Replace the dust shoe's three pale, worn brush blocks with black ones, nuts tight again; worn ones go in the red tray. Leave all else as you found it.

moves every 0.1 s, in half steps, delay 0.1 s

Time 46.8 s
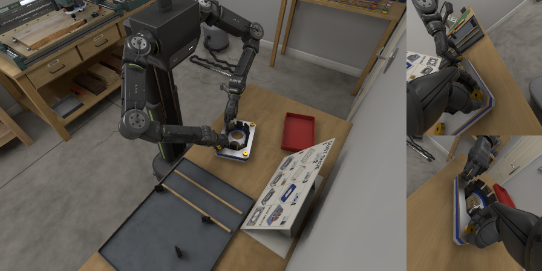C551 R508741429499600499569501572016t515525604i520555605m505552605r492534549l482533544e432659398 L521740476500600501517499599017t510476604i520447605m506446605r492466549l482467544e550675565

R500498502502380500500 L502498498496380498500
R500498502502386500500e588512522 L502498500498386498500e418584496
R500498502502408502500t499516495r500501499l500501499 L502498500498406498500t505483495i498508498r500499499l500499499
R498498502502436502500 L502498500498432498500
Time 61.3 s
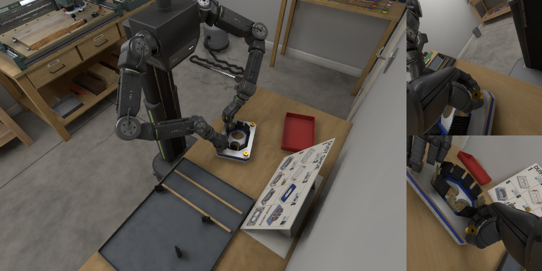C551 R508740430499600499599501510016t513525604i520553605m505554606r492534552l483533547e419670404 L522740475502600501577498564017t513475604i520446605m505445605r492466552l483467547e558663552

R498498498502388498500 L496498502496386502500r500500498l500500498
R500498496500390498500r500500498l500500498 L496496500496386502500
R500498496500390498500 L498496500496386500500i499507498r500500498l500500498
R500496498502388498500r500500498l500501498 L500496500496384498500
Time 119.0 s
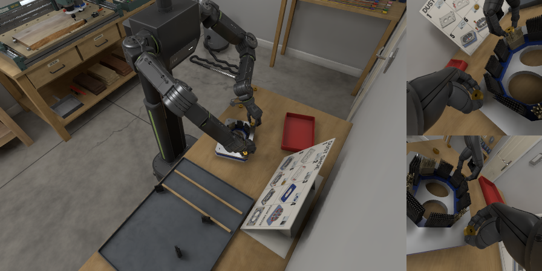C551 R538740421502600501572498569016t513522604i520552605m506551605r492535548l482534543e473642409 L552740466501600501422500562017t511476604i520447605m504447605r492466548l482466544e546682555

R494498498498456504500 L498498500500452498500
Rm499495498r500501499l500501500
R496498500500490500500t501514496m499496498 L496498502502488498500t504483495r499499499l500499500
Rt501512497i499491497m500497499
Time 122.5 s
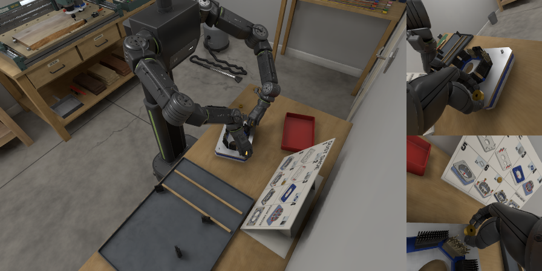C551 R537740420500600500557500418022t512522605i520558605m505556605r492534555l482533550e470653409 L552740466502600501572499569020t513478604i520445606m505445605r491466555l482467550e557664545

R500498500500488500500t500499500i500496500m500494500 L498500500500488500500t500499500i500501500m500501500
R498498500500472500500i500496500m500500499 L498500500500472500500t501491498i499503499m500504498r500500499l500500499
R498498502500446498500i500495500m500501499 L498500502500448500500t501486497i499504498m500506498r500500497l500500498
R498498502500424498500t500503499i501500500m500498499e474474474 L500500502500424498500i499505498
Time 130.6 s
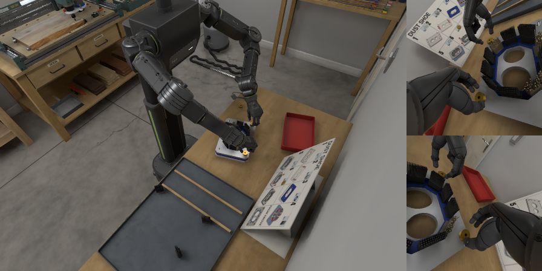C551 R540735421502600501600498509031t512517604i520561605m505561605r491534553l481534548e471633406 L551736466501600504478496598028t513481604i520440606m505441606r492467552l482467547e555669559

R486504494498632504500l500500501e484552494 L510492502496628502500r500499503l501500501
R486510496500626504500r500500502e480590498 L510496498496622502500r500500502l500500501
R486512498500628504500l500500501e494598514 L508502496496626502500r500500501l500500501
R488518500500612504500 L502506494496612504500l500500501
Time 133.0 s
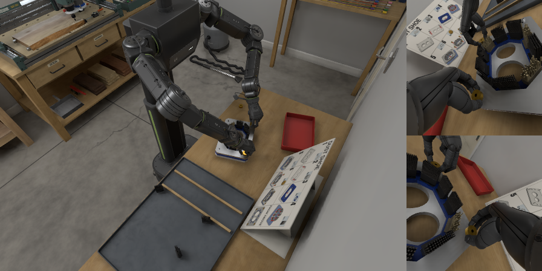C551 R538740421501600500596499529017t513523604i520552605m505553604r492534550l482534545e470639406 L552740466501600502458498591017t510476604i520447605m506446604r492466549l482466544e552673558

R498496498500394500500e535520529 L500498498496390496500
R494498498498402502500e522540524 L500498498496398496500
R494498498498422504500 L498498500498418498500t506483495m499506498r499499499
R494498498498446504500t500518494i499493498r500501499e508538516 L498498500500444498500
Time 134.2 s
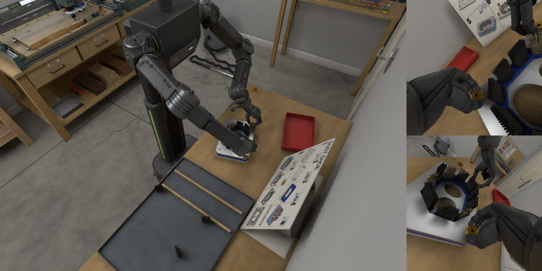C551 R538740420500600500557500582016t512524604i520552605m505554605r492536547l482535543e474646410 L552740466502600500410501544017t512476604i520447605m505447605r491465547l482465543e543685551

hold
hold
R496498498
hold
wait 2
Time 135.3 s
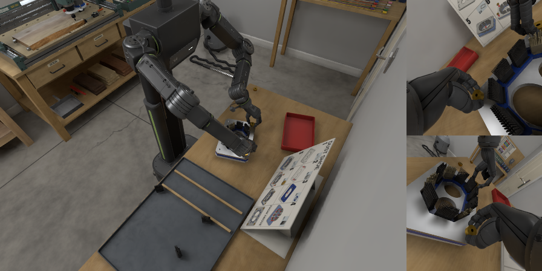C551 R538740420500600500559500581020t512523604i521555605m505556606r492536547l482535543e474644410 L552740466501600501411501546020t512478605i520445605m505445605r491465548l482465543e543684551

R498472500500544500500t500497500i500502500m500502500 L498474502502544500500t500502500i500497500m500498500e530468523
R498474502500578500500t500495500i499506500m500504499r500499502l500500501 L496474502502580502500t500502500m500497500e547448537
R498480502500612500500t501496500i499505500r500499503l500499503 L498480502502614502500i500498500m500497500r500500503l500500502e559426545
R498484502502640500500m500502500r500498506l501498503 L498486504502642502500t501501500r500501503l500501503e565408539
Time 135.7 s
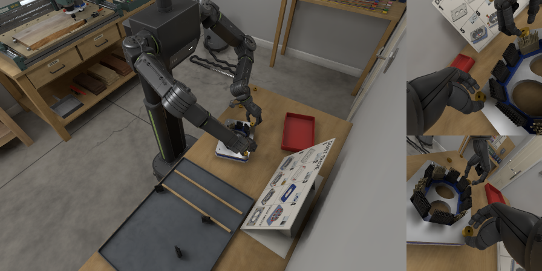C551 R538736420500600500578500562028t512519604i520559605m505560605r492536548l482535544e470637406 L552736466502600502427500568025t512480604i520442605m505443605r491465548l482465543e549678556

R498488500500650498500l501499504 L498488504502652504500i500499500r500501506l500500504e566392515
R496494500500644498500r500500503l500500503e494502496 L500490504500646504500m501499500l500501504e562390487
R492500500498632500500r500500502l500500503e482542492 L504492502498632504500l500500502
R490504500500622502500r500500502e470582491 L510496500496620502500r500500502l500500501
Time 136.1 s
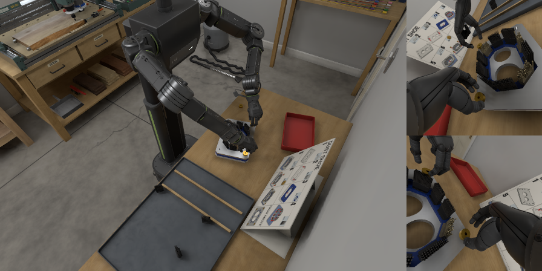C551 R539734420502600501600498491030t513518604i520561605m505561605r492534553l482533548e469635405 L551736467501600504497496600027t513480604i520441605m505441605r492467554l482466548e558663557

R488508498500620504500e484594504 L510500496496618502500l500500501
R490512498500622504500l500500501 L506504496496620504500
R492518500500598502500 L498508496496600506500
R494524504500564500500 L494516498496566506500l501501501
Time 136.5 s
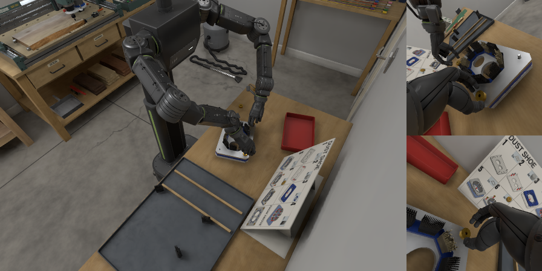C551 R538736419500600501574500433030t513518604i520561605m505561605r492534555l482533550e468647406 L552737466503600503556496583027t513480604i520441605m506440605r492467555l481466549e559661548

R498524504 L496518498
R498520502t500501500i500499500m500499500 L496518500t500499500i500501500m500501500
R498514502t500505500i500495500m500495500 L496512500t500495500i500505500m500505500
Ri500495500 Li500505500m500505500
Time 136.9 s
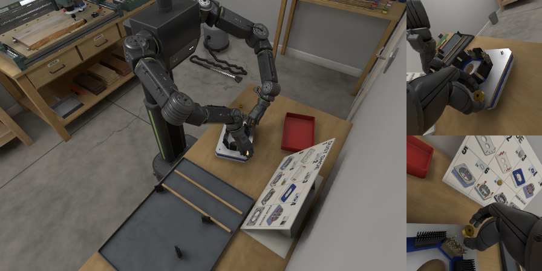C551 R538739420500600501559500419029t513518604i520560605m505560605r492534555l482533550e469651408 L552739466501600501572499569026t513480604i520441605m506442605r492467555l482467550e558663545

Rt500504500i500495500m500495500 L496504500t500495500i500506500m500505500
R498500500t500504500i500495500m500495500 Lt500501500i500506500m500501500
R498500500500490500500i500499500m500495500 L498500500500490500500i500506500
R498498500500476500500t500499500m500495500 L498500500500476500500t500493498i499502499m500502499
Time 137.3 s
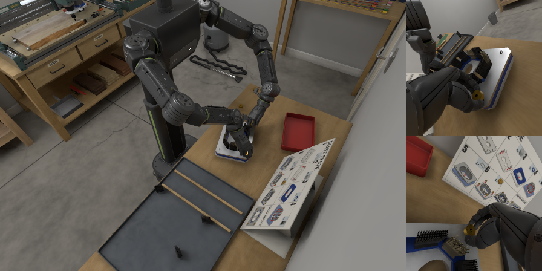C551 R538740420501600500559500419019t513523604i520555606m505554606r492534555l482533550e469652409 L552740466501600501572499569020t513479605i520448606m506446605r492467555l482467550e557664545

R498498500500452500500t500504499i499495499m500498499e486482484 L498500502500452498500t501485496i499504498m500505498r500499498l500500498
R498500502500428500500t501512497i499492498m500496498r500500498l500500498 L500500502500426498500t502481494i499506497m499507497r500500497
R498500502500410500500t501513496i499491497m500496497l501500498e465480473 L498500502500408498500t502482495m499508497l501500498
R496498502500400500500t501513497i499491498m500495498r500500498 L496498502498400498500t502482495i498508498m499509497r500500498l501499498e509486536
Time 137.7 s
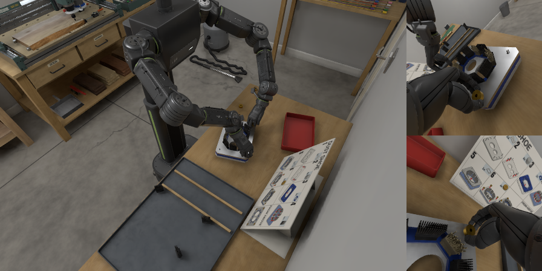C551 R538740420500600500578500437017t513523604i520554606m505552605r492534554l482533549e466649405 L552740466502600502551497586017t513476604i521448605m505446605r492466553l482467548e559661550

R496498502500396500500t501514496m500494497r500500498l501500498e468482477 L494498500496398500500i498509497r500500498
R496498502500394500500t501515496i498489497m499493497r500500498 L494498500494396500500r500500498l500500498
R498500504500394500500t502516495i498487496m499492497r500500498l500500498 L498498500494394500500m500510496r500500498l500500498
R498498504500394498500r500500498l500500498 L500498500494390498500
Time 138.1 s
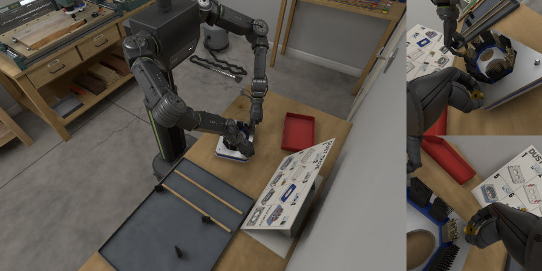C551 R538740420499600500599501487016t512525604i520555606m505552605r492534552l483533547e463645403 L551740466501600503501497600016t511476604i520449605m505446605r492467551l482467546e557666556

R498496502500398496500r500500498e567450533 L500498500496392496500t504482495i499507498r500500498l500500498
R498496500500402498500i498488496r500500498l500500498e559470535 L500498500496396496500
R496496500500402500500e545498531 L500498500496398496500
R494498502500400504500e531528527 L500498502498398496500t504482494r500499499l500499499
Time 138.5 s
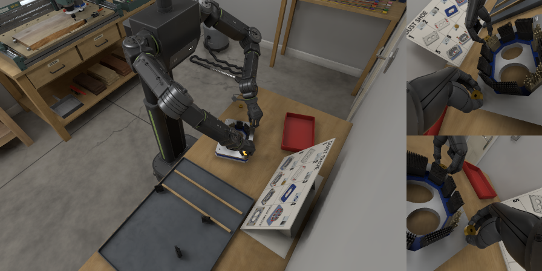C551 R539740420502600500592498540016t511524604i520553606m505551605r492534549l482533544e471639407 L552740466500600501448499585016t511476604i521449605m505446605r492467549l482467544e550677557

R494498500498408504500t503518494r499501499l500501499e518544522 L500498502498404496500
R492498500498428504500 L498498502500422498500
R492498500498452502500e508538512 L498498502500446498500
R492498500500474502500r500501499l500501499 Lr500499499l500499500
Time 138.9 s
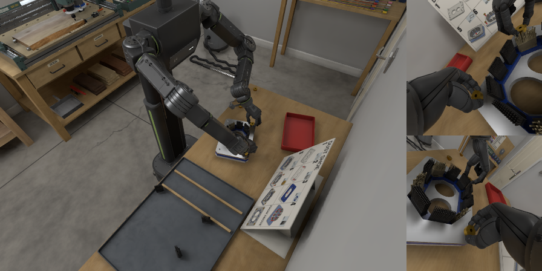C551 R538740420501600500564499577016t512524604i520554606m504551605r491535548l482534543e474644410 L552740466501600500415500552016t512476604i521449605m505446605r492466548l482466543e544684552

hold
R496498500500496500500
hold
Lt501488497i498506498m500507497r499499499
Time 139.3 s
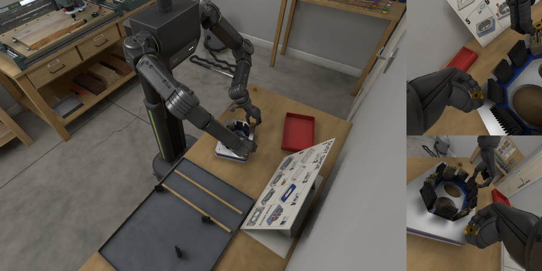C551 R538740420500600500557500582016t512525604i520554606m504552605r491536547l482535543e474646410 L552740466501600501410501544016t513476604i521448605m505446605r492465547l482465543e543685551

Lt501487496m500508497
Rt502510497i499493498m500496498 Lt501493499i499504499m500505499
Rt500501500i500499500m500499500 Lt500499500i500501500m500501500r501501500
R496496500500504500500t500499500i500501500m500501500 L498496502500504500500t500501500i500499500m500499500
R496490502500510500500t500498500i500501500m500501500e490496492 L498490502500508500500i500499500m500498500
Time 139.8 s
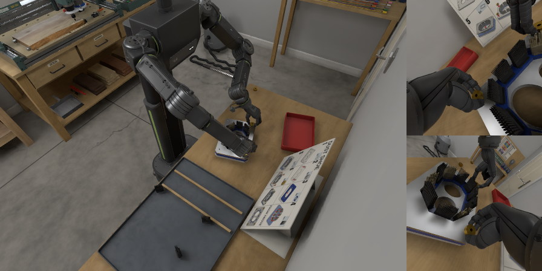C551 R538740420500600500557500582018t512523604i520556606m504553605r491536547l482535543e474646410 L552740466501600501411501545019t513477605i521447606m505444606r492465547l482465543e543685551

R496482500500520500500t500498500i500502500m500502500e480490482 L498482502500518500500t500502499i500498499m500498499
R498474502500532500500t500497500i500502500m500502500e470482475 L498476502500532500500t500502500i500498500m500498500
R498472500500558500500t500495500i500505499m500507499r500499502l500500501e463470469 L498474502500556500500t500504500i500494500m500497500r500501501l500500501
R500476502500594498500t501496500r500499503l500498504 L498478500502594500500t499503500r500501505l500502504
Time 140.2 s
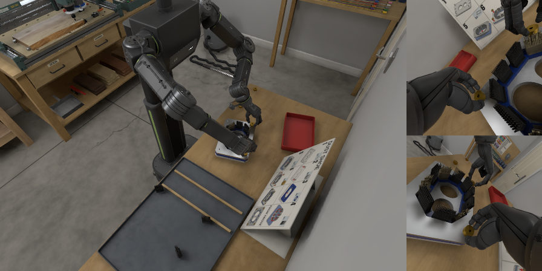C551 R538737420499600500569500573025t512520604i520559606m504557605r492535548l482535543e470643406 L552737466501600501418501557024t513480605i521443606m505442606r492465547l482465543e545682553

R502480504500622498500i500502500m501504500l500499503 L498482502502624502500i499497500l500501503e559422545
R500484504502638496500r500499505l501499505e516432504 L498486504502642502500l501502504e567404533
R498488500500642498500e520456510 L500490506500644504500r499500504l501501503
R492496496500636500500r500500504l501499503e506494504 L502492506498636504500r499500502l500500501
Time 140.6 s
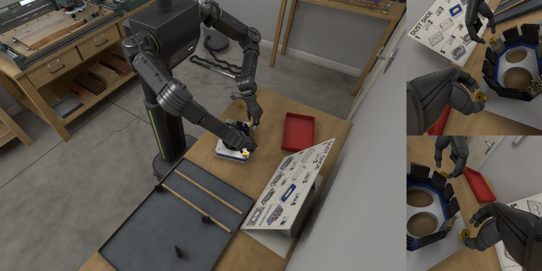C551 R539734421502600501599498514031t513518604i520561606m505561605r492534553l482533548e470633405 L551736466502600503473497596029t513481604i520440606m505440606r492466553l482467548e555670559

R486504494498628504500r500500502e490538496 L506494502498626504500r500500502l500500502e545410459
R486508496500622506500l500500501e478574494 L508496498498620502500r500500502
R486512498500622506500r500500501e486598506 L508500496498620502500
R488516500500618504500e506590522 L502504494496618504500
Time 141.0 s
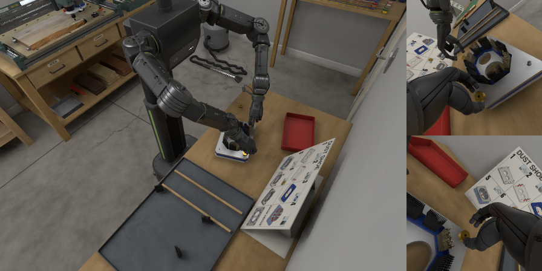C551 R539735420501600500586499449031t513518604i520561606m505561605r492534555l482533550e468641405 L552736467503600504538495592029t513481604i520440606m505440606r492466555l482467550e560659553

R490522502500588504500 L498510494496590506500
R494526504500554502500 L496516496
R496524502 L496518500
R496518502t500502500i500495499m500497500 L496516502t500497500i500503500m500503500
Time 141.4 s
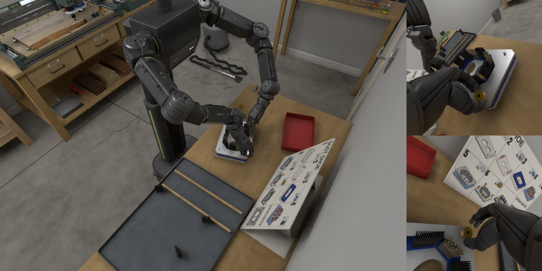C551 R538739420500600500561500421031t513518604i520561606m505561605r492534556l482533550e470649408 L552739466501600501570498571029t513481604i520440606m505440606r492466555l482467550e558663546

R496510502t500504500i500493499m500495500 L496510500t500495500i500506500m500506500
Rt500504500m500495500 Li500506500
Rt500504500i500496500m500495500 Lt500496500i500506500m500506500
R500500500500496500500t500501500i500496500m500495500 Lt500501500i500506500m500501500
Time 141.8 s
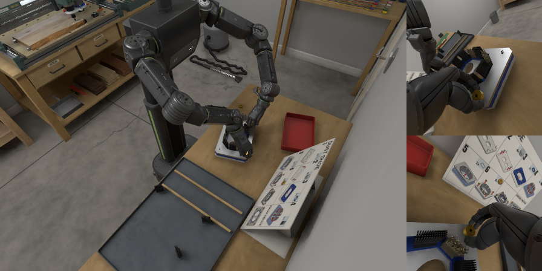C551 R538740420500600500560500420021t513521604i520555605m505555605r492534556l482533550e470651408 L552740466501600501571498571020t513479605i520446606m505446606r492466555l482467550e558663546

R500500500500486500500t500499500i499501500m500495500 L498500500500488500500t500496499i500503499m500502499
R500500500500470500500m500495500 L498500500500472500500t501488497i499505498m500505497r500500498l500500499
R498500502500444500500t501507499i499497500m500498499r500500499 L498500502498444498500t502481495i498507497m500508497l501500498
R498500502500422500500t501514497i499493499m500497498r500500497l500500498e461488473 L500500502498422498500t502484495m500507497r500500497
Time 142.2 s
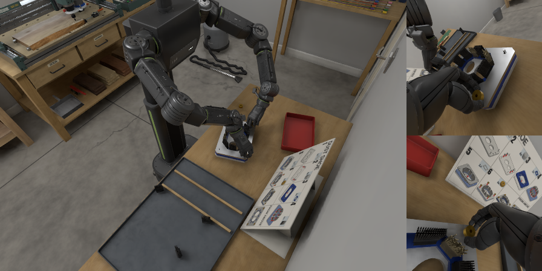C551 R538740419500600500570500428020t513520604i520554605m505551606r492534555l482533550e468650407 L552740466501600502562498579018t512477604i520447605m505447605r492466554l482467549e558663548

R498498502500406498500t501510498i500495499m500499498l501500498 L498500502498406498500t502484495l501500498
R498498500500400498500m500498499l501500498e466482475 L496500502498398500500t502483495i499509497m499509497r500500498l500500498
R498498500500396498500t500509498i499494498m500496498r500500498l501500498 L496500500496396500500m499509496r500500498l500500498
R500498502500396500500t500511497i499493498m500495498r500500498 L496498500494396500500t502484495r500500498l500500498
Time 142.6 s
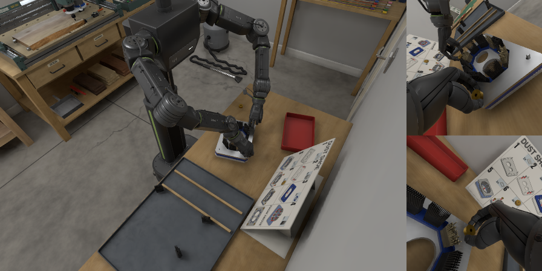C551 R538740419500600500596500471017t514523604i520554605m505552605r492534552l483533547e463647403 L552740466502600503516497599017t512476604i520448605m505446605r492466551l482467546e559661553

R500498504500394500500t499513497i499492498m500495498r500500498l500500498 L500498500494394498500r500500498
R500498502500394498500t500515496i499491497m499494498r500500498l500500498 L502498502494392498500r500500498l500499498
R500496500500396498500t501517495r500500498e559460533 L502498502496390496500
R498496500500396498500r500500498l500500498e551486533 L502498502496390496500
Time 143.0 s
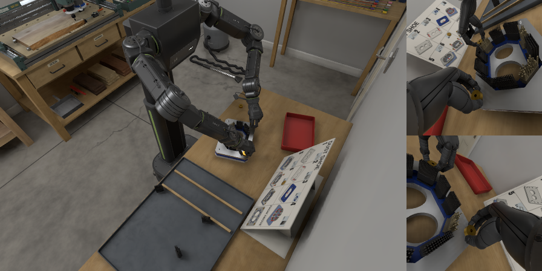C551 R538740420501600500596499527016t512523604i520552605m505551604r492534550l482533545e469639405 L551740466500600502462499592016t512476604i520448605m505446605r492467549l482466544e553673558

R496496500500396502500r500501498l500501498e539516529 L500498502498390496500t504484495r500499499l500499499
R496498500500398504500e529536529 L500498502498394496500
R494498498498416504500 L500498502498412496500
R494498498498440502500e508540516 L500498504500436498500
